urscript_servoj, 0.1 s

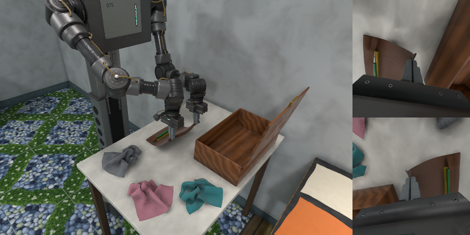R joints 54 0 -74 60 -83 -45 52, 507 -32 108, 9 -6 -99, -100 -1 -9, 2. L joints 15 -5 -5 88 -26 -100 -57, 506 156 106, 8 0 -100, 100 1 8, 2. Torso joints 945. Base. Camera 1098 -664 822, -55 61 -57, 72 69 4
servoj([0.9457, -0.0072, -1.2878, 1.0449, -1.4448, -0.7781, 0.9045]) # right
rq_move(250) # right
servoj([0.2548, -0.0925, -0.0936, 1.5336, -0.4556, -1.7368, -1.0012]) # left
rq_move(251) # left
set_torso([0.945])
set_base([0.000, 0.000, 0.0000])

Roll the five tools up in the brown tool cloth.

servoj([1.0093, 0.0210, -1.4343, 1.1856, -1.4697, -0.6741, 1.0929]) # right
rq_move(243) # right
servoj([0.2115, -0.1105, -0.0801, 1.6337, -0.4641, -1.7865, -1.0120]) # left
rq_move(255) # left
set_base([0.000, 0.000, 0.0004])
